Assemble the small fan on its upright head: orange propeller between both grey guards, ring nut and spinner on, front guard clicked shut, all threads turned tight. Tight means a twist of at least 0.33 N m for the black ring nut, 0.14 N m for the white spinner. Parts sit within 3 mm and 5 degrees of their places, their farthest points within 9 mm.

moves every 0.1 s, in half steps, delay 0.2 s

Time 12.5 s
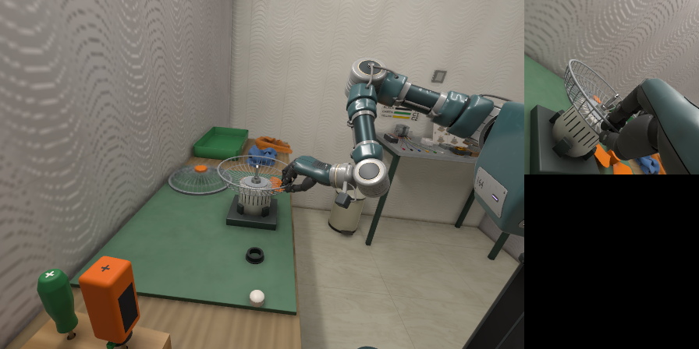C525 R522580397455577545429439534000t516535625i521552626m506549624r488550622l473549609e574509433

R509486491t500499499i500504500m501503500r500504500l500503500
R518468487t500493499i500512498m500510500r500511500l500511500
R525450484t499488500i500520496m499514501r500516500l499515501
R525430484t499484500i500522497m499519501r500519500l499518501
R521420488t499484500i500519499m498519501r500519500l500516501
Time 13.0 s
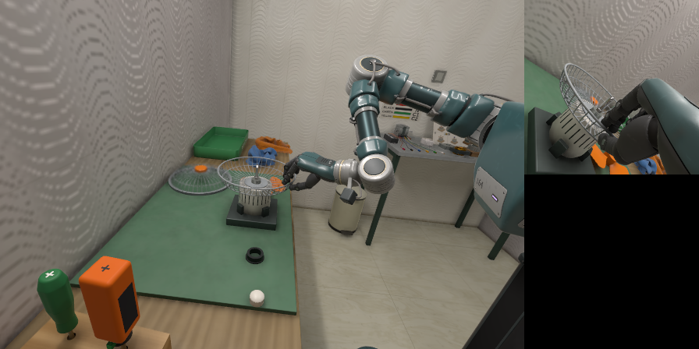C525 R526572395455577544429439534022t515526624i521566624m507562624r488564622l473563609e575505433

R510422493t500491501i500509502m498514501r500512500l500513500
R502434496l500511499e528450505
R499454498r500502500e523454498
R499470498l500504500e515464494
Re508480497
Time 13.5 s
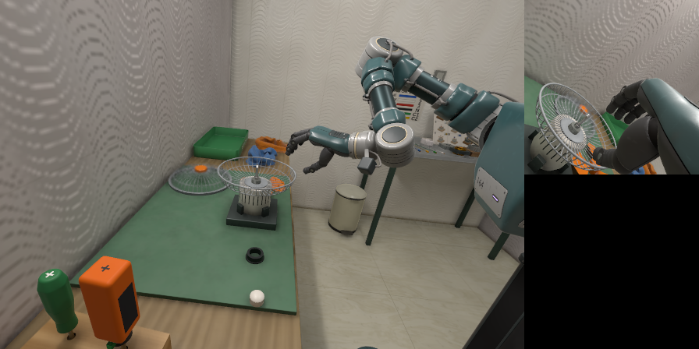C525 R528556394455577545429439534049t515515625i521579626m504578626r488579622l472581609e582493434

R500496497
hold
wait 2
B502498503
B510491511
B521482524
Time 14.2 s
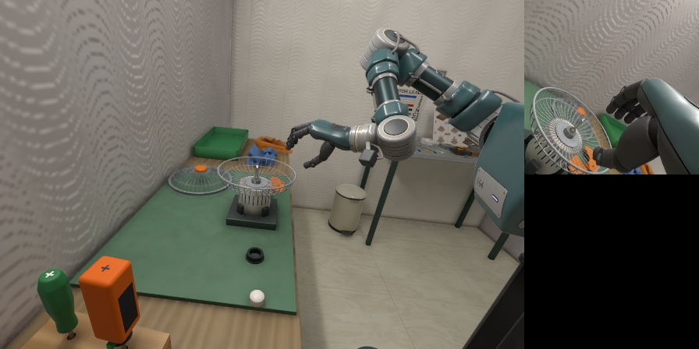C525 R527555394455577545429439534049t515515625i521579626m504578626r488579622l472582609e582490433

B533473537
R496502508499500498500 B542466547
B549460553
R500500500 B552458557
B552458557
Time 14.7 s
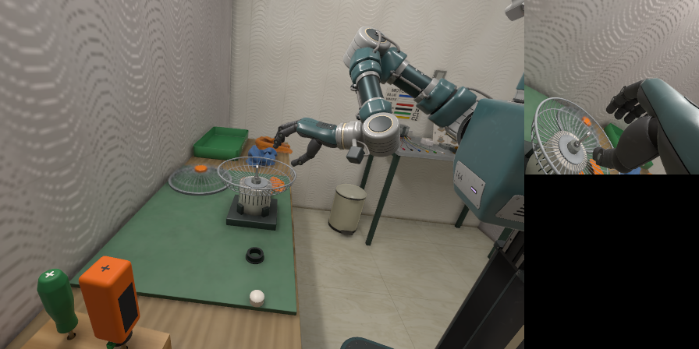C525 R515555397450577539425439526049t515515625i521579626m504578626r488579622l472582609e562490443

B549462554
B543466548
B534473539
B523481527
B511490513
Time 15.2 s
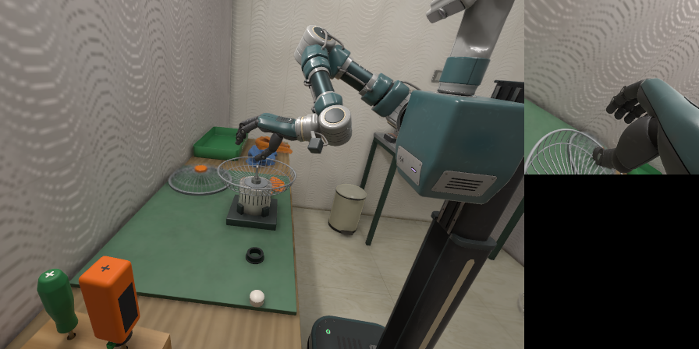C525 R491556399444578529421439512049t515515625i521579626m504578626r488579622l472582609e531490452

hold
hold
hold
hold
hold
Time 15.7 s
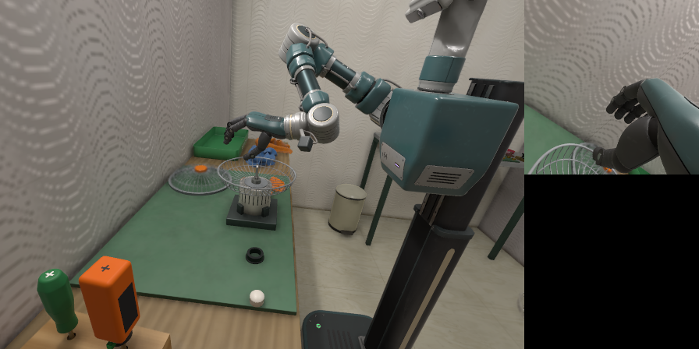C525 R488555398443577528421439509049t515515625i521579626m504578626r488579622l472582609e527490453

hold
hold
hold
hold
Rt500496500i500505501m500503500r500498499
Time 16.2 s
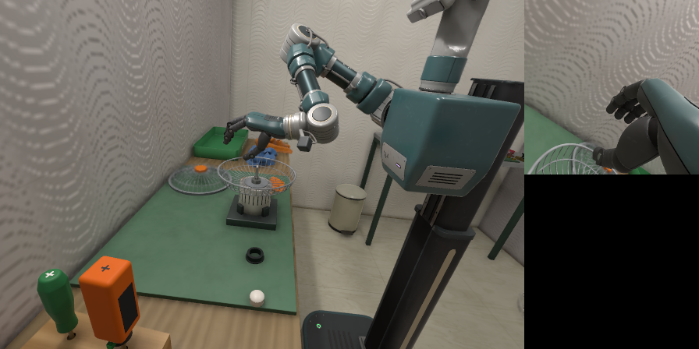C525 R488555399443578527421439509049t515515625i521579626m504578626r488579622l472582609e527490453

Rt500487501i501515501m500511501r500483492l501492500
Rt500478499i502519500m501520500r501466474l505468488
Rt500477498i502518499m502523500r502466456l507457467
Ri502512498m502518499r502478457l505468454
Ri501508498r501494473l501488463
Rr501499488l500499483
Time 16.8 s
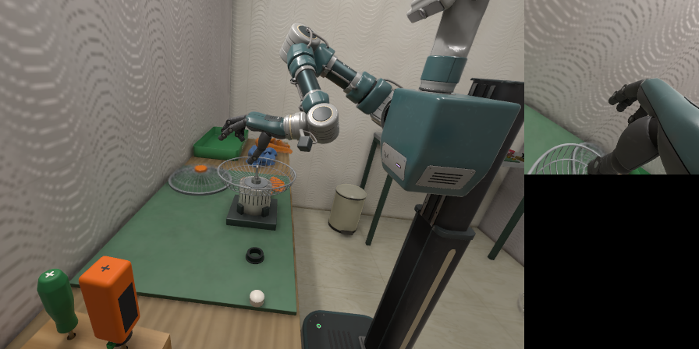C525 R487555399443578527421439509093t515492624i523600626m506600626r489543587l478543589e527490453

Rr500500495
R502500496t500503501i500494501m500496500r500500496l501501497
R503502490t500509501i500488501m500490500
R505508479499500498500t500511501i500486501m500488500
R507514463498498494500t500512501i500488500m500489500
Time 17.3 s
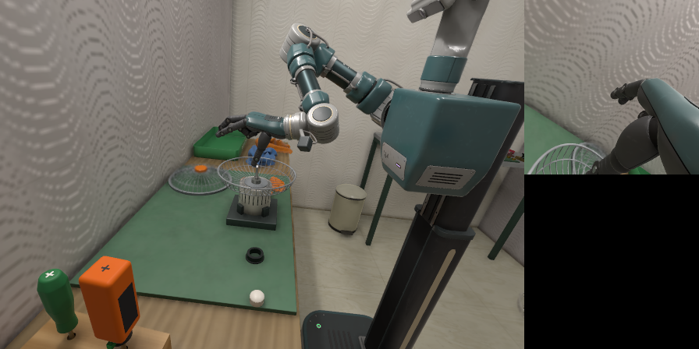C525 R487555399443578527421439509096t515489623i524602625m506604625r490540567l479538561e527490453

R510522446495498489500t500511500i500489500m500488500
R512530432490496480500t500511500i500489500m500488500
R514542423487494472500t500511500i500496500m500488500
R516554419485492469500t500509500i500496500m500495500
R517564421484492467500t500503500i500497500m500495500
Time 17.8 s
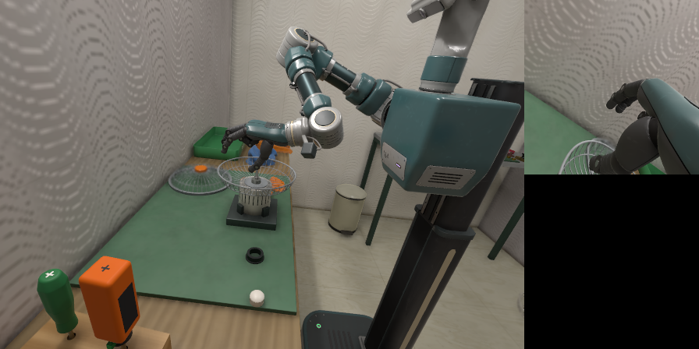C525 R490561387451584523415448510061t515507625i524582626m506585626r490540566l479539560e523495445

R518572426485492466500t500503500
R518578433485492466500t500503499m500496499
R522584442485492466500t500499500m500499500
R526588457485494466500t500501500
R527586476488494469500
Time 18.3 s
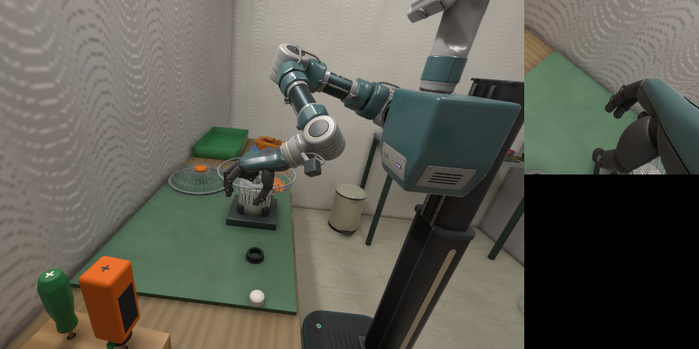C525 R495579368477597509403476509049t515515624i524579626m506578625r490540566l479539560e518509437

R527578493488494474500t500501500
R524564505492496481500
R520550510495498489500
R514534509
R509518506
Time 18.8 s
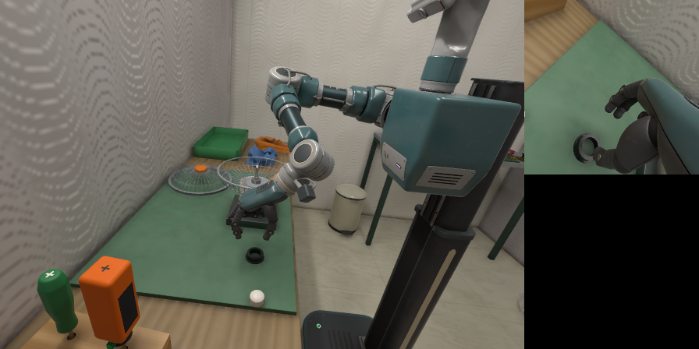C525 R502599365499600500400499506049t515515624i524579626m506579626r490540566l479539560e516521440

R507508503
hold
hold
hold
R502506499
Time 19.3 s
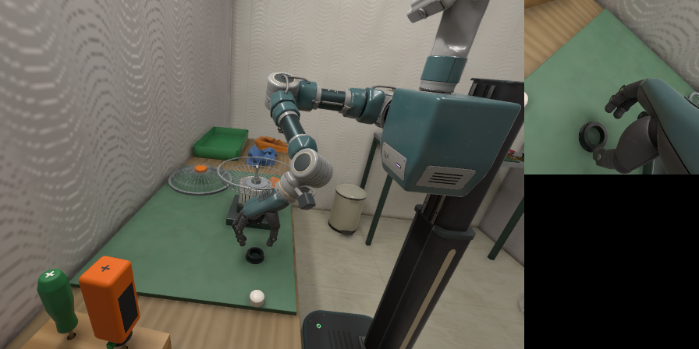C525 R503602366500600499400500505049t515515624i524579626m506579626r490540566l479539560e516523441

R502514499
R503528500
R501538502502500499500
R503540500
R503532500
R503522498
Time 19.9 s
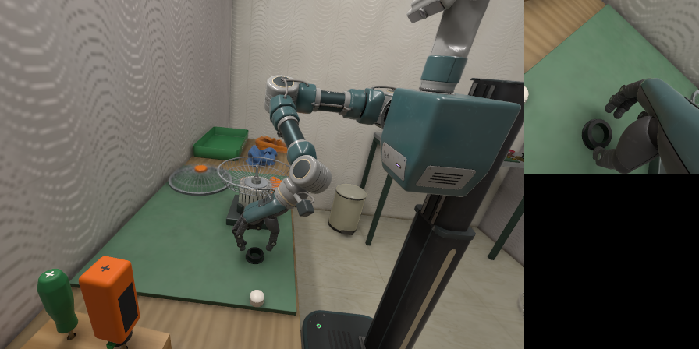C525 R503609366501600500400501505049t515515624i524579626m506579626r490540566l479539560e516527440

R502514499
hold
hold
hold
R502500499500498500500t500505500i500495500m500495500
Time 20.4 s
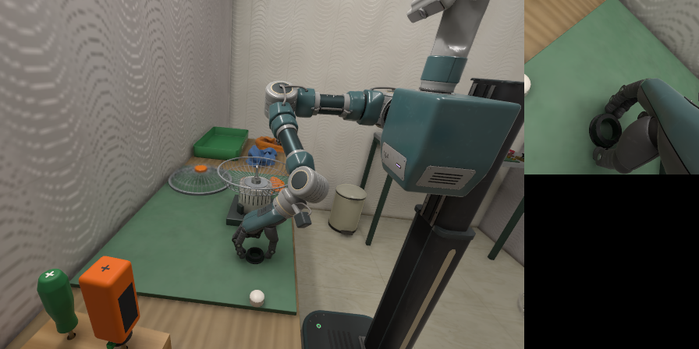C525 R504613366501600500400501505049t515515624i524579626m506579625r490540566l479539560e516529439

hold
Ri500494500m500495500
R502498499t500504500i500495500m500495500
R502490499t500504500
R502478499t501513497i499493498m500494498r500500499l500500499
R502458496501498502500t502526493i499487497m500489496r500500497l500500497
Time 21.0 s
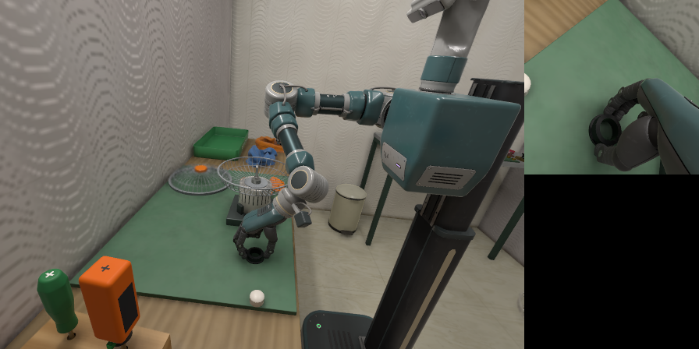C525 R504612366501600500400501504038t515520625i524572626m506572626r490540566l479539560e516529439

R501438494501494502500t502529491i498486496m499487495
R501414494500484500500t502524493i499488497m500489496r500500497
R500398497500472500500t502522494i498487497m500488496r500500497l501501497
R500388507500464500500t502520495i499488497m500489496
R500386520500462500500t502517496i499490498m500491497r500500497
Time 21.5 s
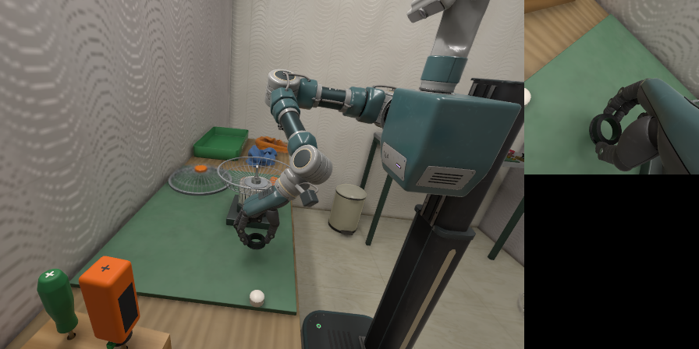C525 R503593366500600500400500491034t515522624i524572625m506571625r490540561l479540556e517517444

R498392538500462500500t502515497i499491499m500492498r500501497l500500498
R500400554500462500500t501513497i499492498m500493498l500500498
R499416574500462500500t501512498i499493499m500494499r500501497l500500498
R500432592500460500500t501510498m500495498l500501498
R499452604500460500500i499494499m500495499r500501498
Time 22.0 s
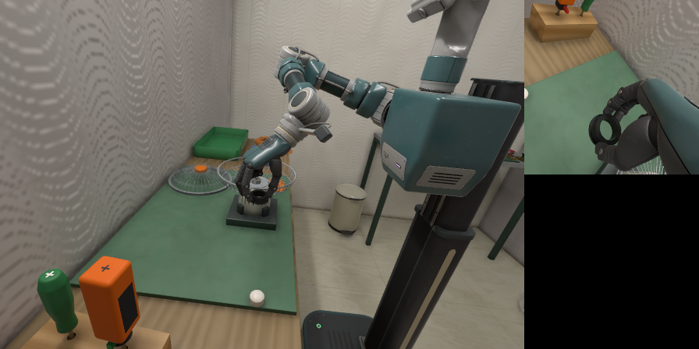C525 R503570376500600500407500462035t515522624i524572625m506571625r490541558l479540553e527502467

R498470610500462500500
R498488607502464499500t501510499m500496499r499501499l500501499
R498502600502468499500r499502499
R501508583502476499500
R501510566501484502500
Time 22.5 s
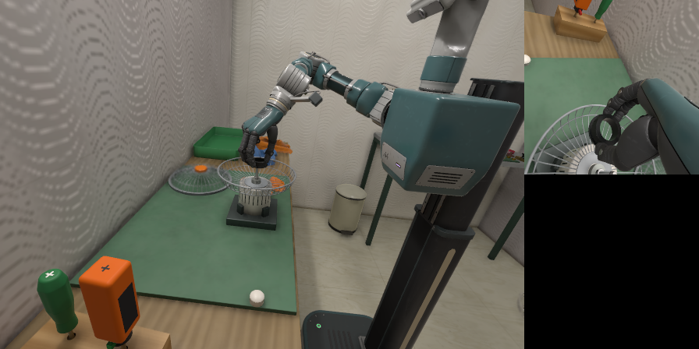C525 R502563403500600500424500435035t515521625i524571626m507571625r490542556l478542551e547506497

R500508544t501509498i499495499
R500506527t501508498m500497499r500500501
R501502512502500499500t501507498i499496499r500499501l501499501
hold
Rt502511498i499494499m500496499
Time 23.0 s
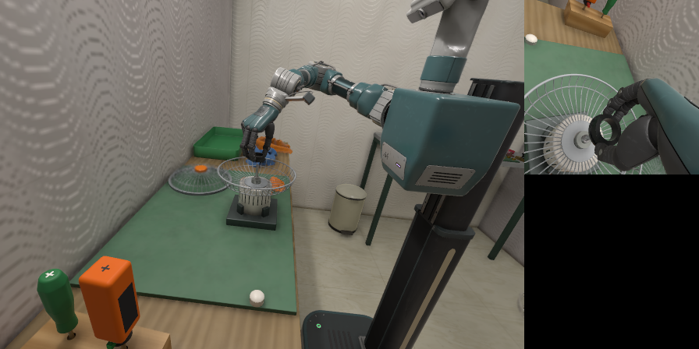C525 R501565414500600500429500430036t515521624i524571625m507571625r490543556l478542551e555511505

Rt502516497i499492498m499494498
Rt502518496i499491498m499492497l500501500
R502502499r500501499
R502506499
R502514496m500493498
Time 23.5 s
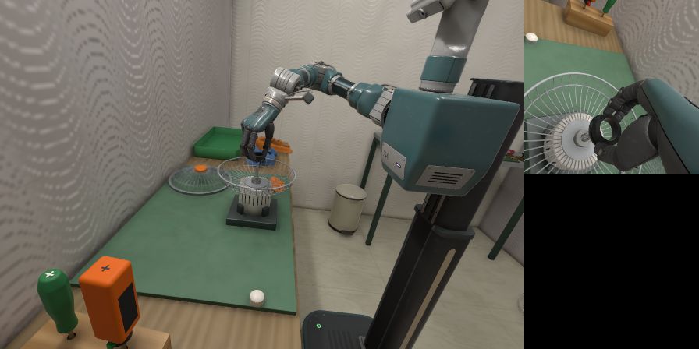C525 R501565415500600500429500430034t516521624i524571625m506571625r490543557l478542551e555511505

R504524495
R504534495t501516497
R503540498e500512503
R503542498
R502538499
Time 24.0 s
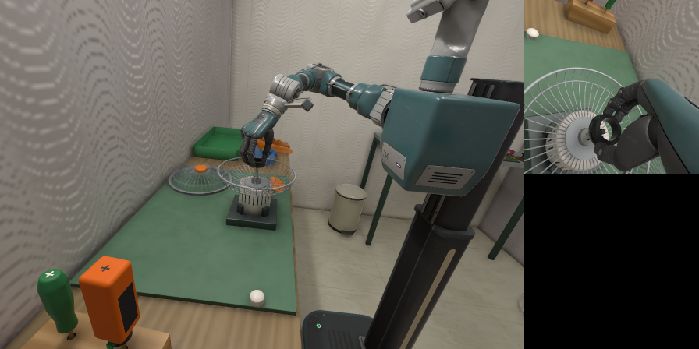C525 R501571414500600500429500430035t516521624i524571625m506571625r490543556l478542551e554514505

R502534496t500515497m501494498l500500499
R500530497t500514497i499492498
R502524496
R502518499i499493499
R503512498
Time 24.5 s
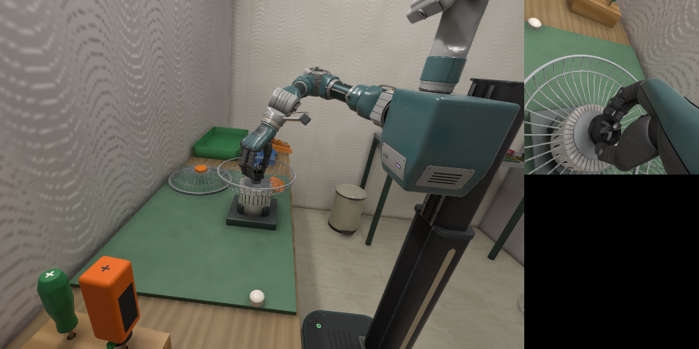C525 R501580414500600500429500430035t515521624i524571625m507571625r490543556l478542551e553517505

R502508499
hold
Rt502513498m499495499
R500502497500500500500
hold
Rt502513498
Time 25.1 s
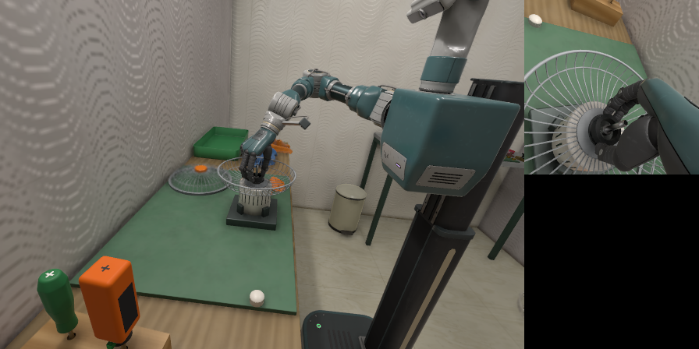C525 R501582414500600500429500430035t515521624i524571625m506570625r490543556l478542550e553518505

R502502499500504500500t501512498i499494499m500496499
R502502499500524500500
R503504498500550500500t501511498
R502504496500580500500e468520479
R502504496500602500500t502511498m500497499
R500502497500616500500
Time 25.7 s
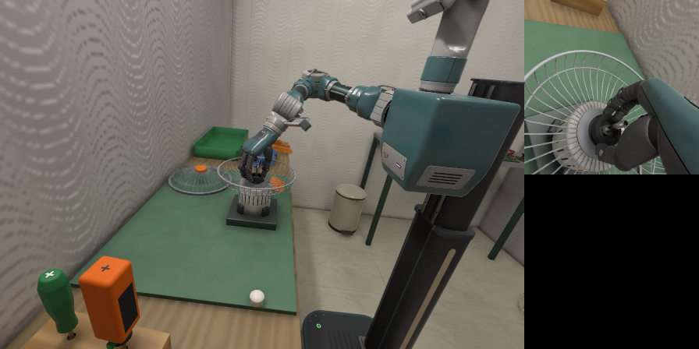C525 R501582414500600500411500454035t514521624i524571626m506571625r490543556l478542550e550519503

R502502496500620500500t503511498m500496499
R502502496500622500500e413494407
R502502496500622500500t504513498e421470394
R502502496502622499500e435438389
R504502495502622499500t505513498e452414386
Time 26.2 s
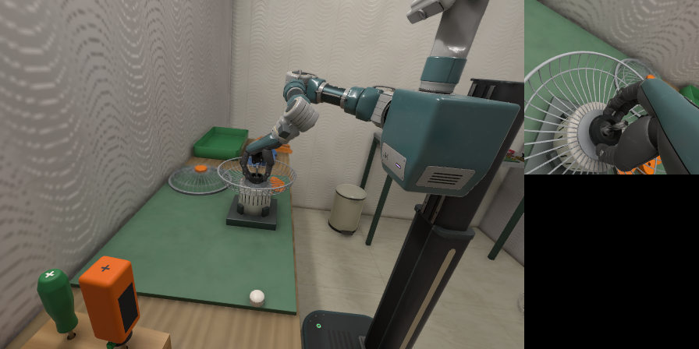C525 R501582414500600499414501550035t513521624i524571626m506571625r490543556l478542550e531519483

R502502496502622499500e470408391
R502502496500622500500e484424406
R502502496500622500500
R500502497500622500500
R500502497499622498500t504510498i499492498m500494499
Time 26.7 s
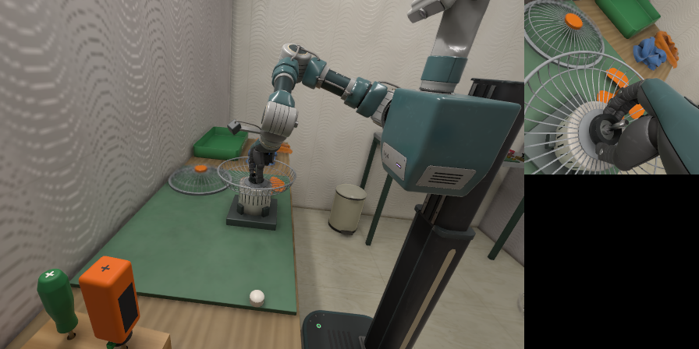C525 R502582414500600500499500600035t515522624i524572626m506572625r490543556l478542550e524501459

R500502497497622500500
R502502499498622501500
R502502499500622500500
R500502497500622500500t502513497i498491498
R500500497497622500500t502514497
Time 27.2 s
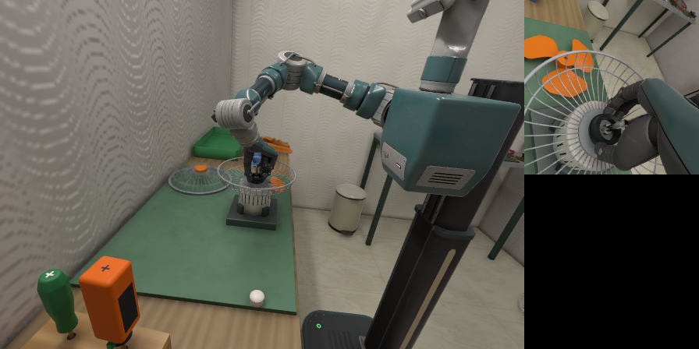C525 R502582414500600500585500552035t516521624i524572625m506571625r490543556l478542550e522509461

R502500499498622501500t502514497m500494499e530506569
R502500499498624501500t502515497
R502500499500622500500
R502500499497620500500
R503500498498602501500e552490569
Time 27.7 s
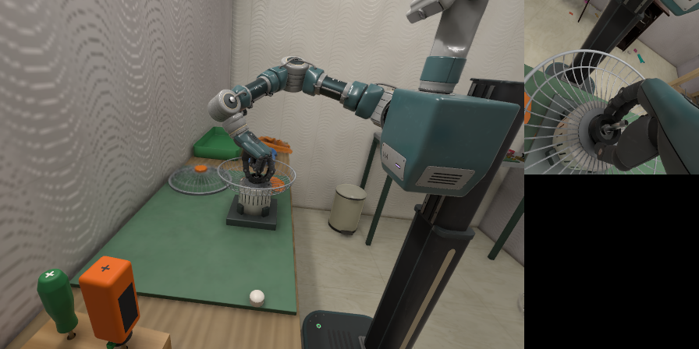C525 R501582414500600500588500452035t516521624i523572625m506571625r490543556l478542550e530510479

R503500498500580500500
R503500498500548500500
Rt502514498i499492499m500495499
hold
Rt502513498i500493499
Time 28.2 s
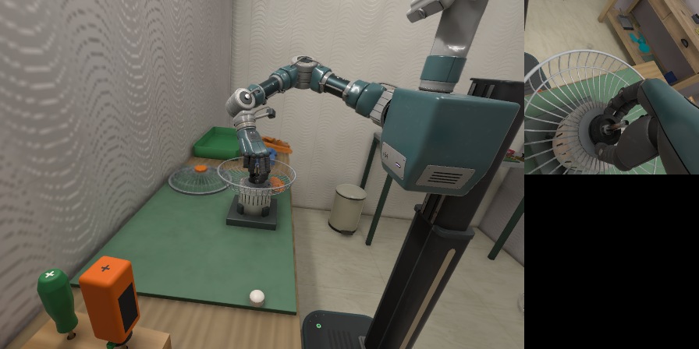C525 R502582414500600500547500412035t515521624i523571625m506571625r490543556l478542550e539508490

Rt502511498m500496499
Rt501506499i500497499m500498499
Rt500501500i499500500m500499500
R503500498500494500500t500499500i499501500m500501500
R503500498500488500500t500499500i499502500m500502500
R500500497500472500500t500498500i500502500m500503500
R500500497500448500500t500498500i500503500m500503500
R500500497500422500500t500495500i500505500m500505500r500499502l500499501
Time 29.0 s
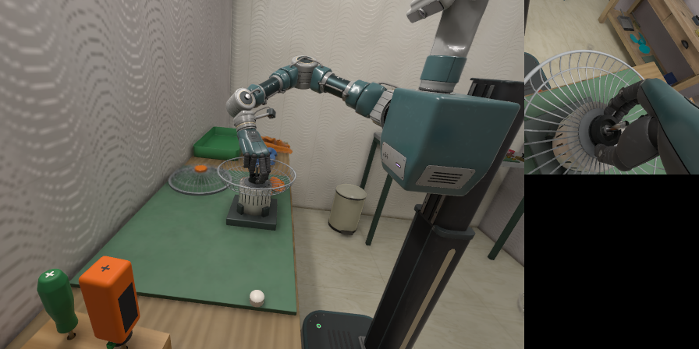C525 R502582414500600500552500415039t515519625i523573626m506572625r490543556l478542550e538509489

R502500496503402500500t500497500i501504500r500498506l501498505e448504429
R502500496503390500500r500499504l501498504
R502498496503384500500r500497504l501498506
R503498498500384500500r500498504
R503498498500384500500t500501500l500500504
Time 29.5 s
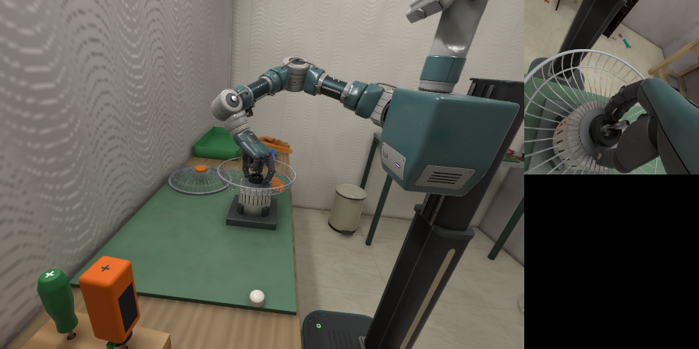C525 R502582414500600500597500474048t515515625i524578626m506578625r490542560l478540554e526511472

R502500499503384500500l501500502e479486441
R502500496503384500500r500500502l501500502e489460441
R503498498501384502500
R503498498501384502500r500501501l500500501e503462473
R502500499501384502500r500501501
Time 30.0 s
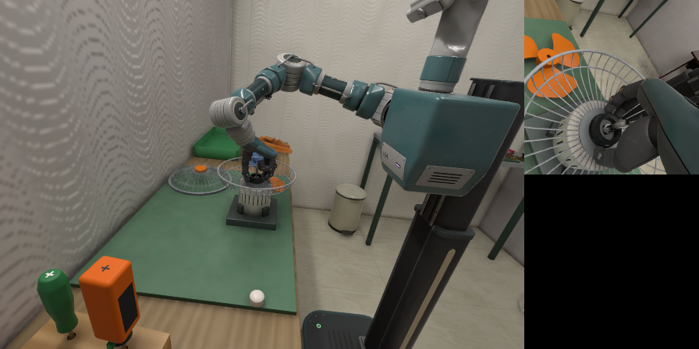C525 R502582414500600500574500568047t515516625i524578626m506578625r490539565l479539559e522505458

R502500499503384500500
R502500499500384500500
R502498499500384500500e522472531
R502498499500384500500
R502498496501384502500e531492564
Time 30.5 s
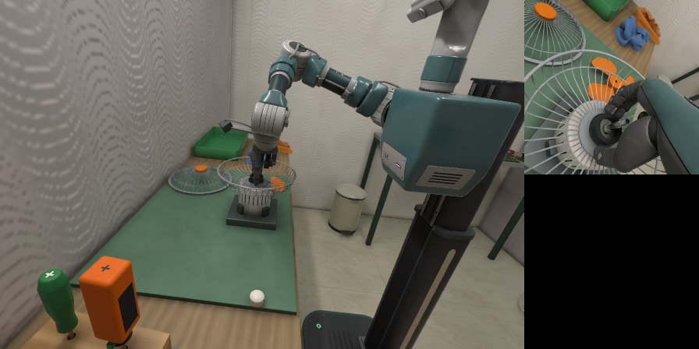C525 R502582414500600500482500598047t515516625i524578626m506578625r490540566l479539560e526498461

R500498497501386502500
R502500499501386502500
R502498499501384502500
R502498499500384500500e574508602
R500498500500388500500
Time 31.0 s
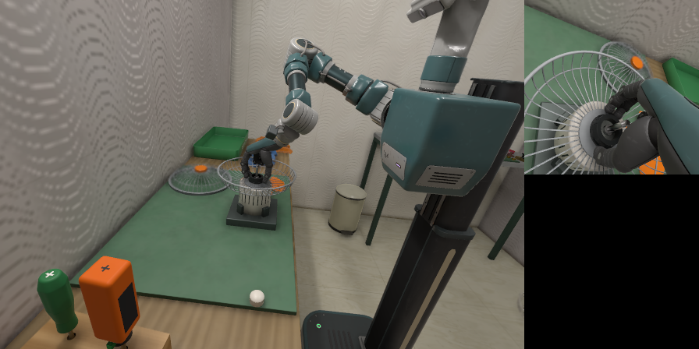C525 R502582414500600500407500538047t515516625i524578626m506578625r490540566l479539560e536497481

R500500500500394500500
R499500498498402501500
R499498498498416501500e543510538
R499498498498434501500e528524532
R499498498498462501500
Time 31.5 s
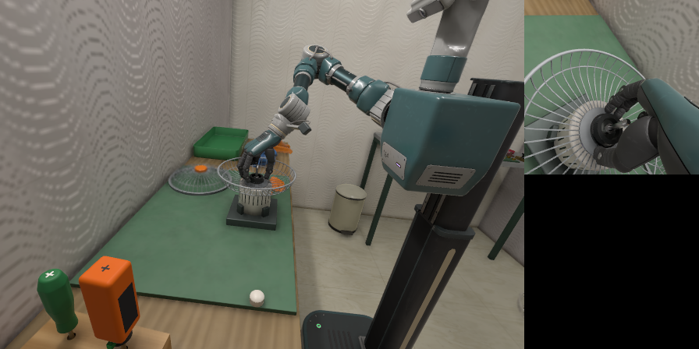C525 R502582414500600501414500449047t515516625i524578626m506578625r490540566l479539560e551499497

R499500498500484500500
hold
hold
hold
R502500499500502500500t500506500i500494500m500495500
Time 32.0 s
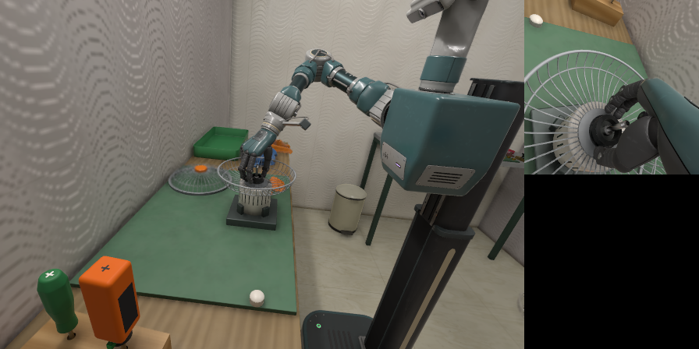C525 R502582414500600500429500430047t515516625i524578626m506578625r490540566l479539560e552501499

R502500499500504500500
R503500498500510500500i500494500m500495500
R503500498500520500500t500503499i500498499m500499499
R502500496500544500500t501512497i499495498m500496498r500500498l500500498
R502500496500568500500t503521495i499491498m500491497r500500497l501500497
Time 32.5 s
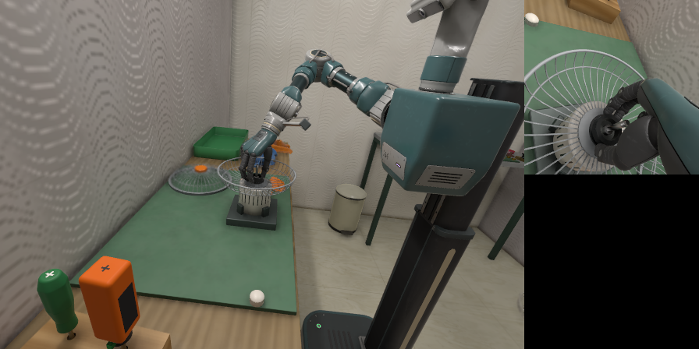C525 R502582414500600500424500435038t514520625i524572626m506573625r490540566l479539560e552502500

R502500496500594500500t504526493i498488498m500488497e455532478
R500498497498610501500t505527492i498487497m500487496r500500497l501501497
R500498497498620501500i498486497m500486496r500500497
R500500497500622500500t504524493i498487497m500487496l501500498e417494402
R502500496502622499500t504521495i498489498m500489497r500500497l500500498e424484392
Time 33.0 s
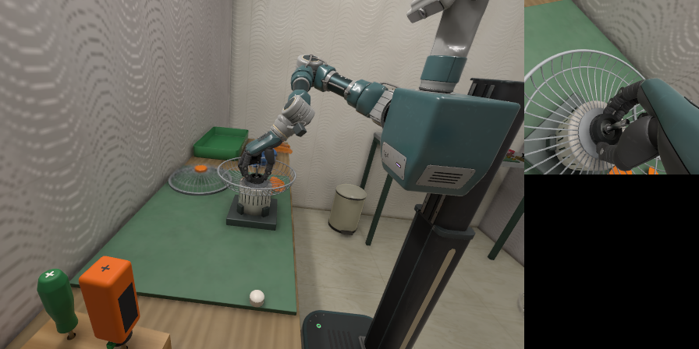C525 R502582414500600499400500508034t514523624i524571625m506572625r490540562l479540556e540507490

R502500496502620499500t504518496i499491498m500491498l500500498
R502500496502620499500t504515496i499492498m500493498r500501497l500500498e451488405
R503500498500620497500t504512498i499494499m500494499l500501498e466470409
R503500498502622499500t503510498i499495499m500495499r500501498l500501498e478460415
R503500498500622500500i499494499e483484438
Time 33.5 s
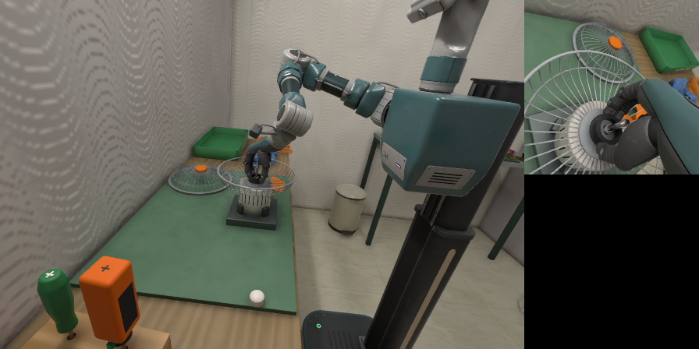C525 R502582414500600500456500590034t514522624i524571625m506572625r490541558l479540553e526503466

R503500498500622500500r499501499l500501499e483522470
R502500499499620498500t502511498m500494498l500501499
R503500498499620498500t502512498i498493499r499501499
R503500498499620498500r500501499
R503500498500620500500t502513498
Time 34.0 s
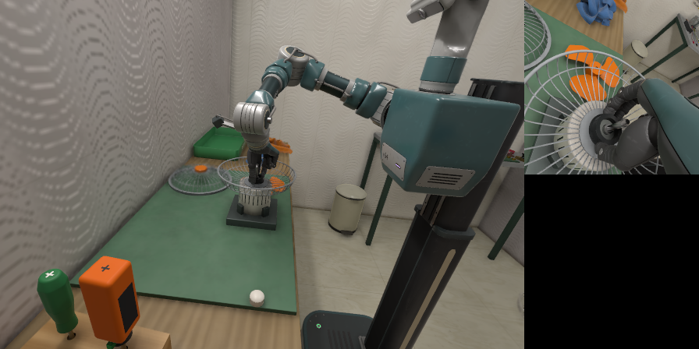C525 R502582414500600501564500577035t515522624i524571625m506572625r490542556l478542551e522505458

R503500498500620500500
R503498498500620500500
R502498499498620501500e528504566
R502500499498620501500
R503498498500620500500t501511498i499495499m500496499r500501500
